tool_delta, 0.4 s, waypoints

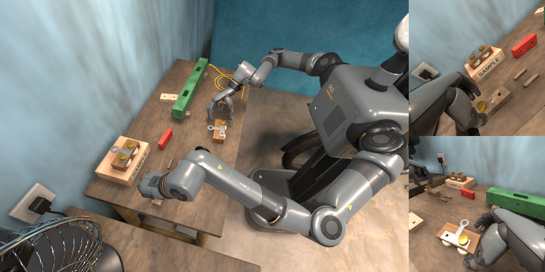R 116 622 610, 10 82 -57, -99 15 5, 66, tips 17 6 124, 27 88 125, 6 88 125, -13 40 67. L -109 602 242, -1 100 0, 93 1 -36, 40, tips 16 -19 124, 26 -75 125, 6 -75 124, -13 -40 67. Base. Camera 674, 5 78 62, 100 -6 0

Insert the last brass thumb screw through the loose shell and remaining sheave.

R491506521501500499487t500507500i500497500m500495500r500500499 L499497516500500500486t501493499i500504499m500504499r500500499 B500500500
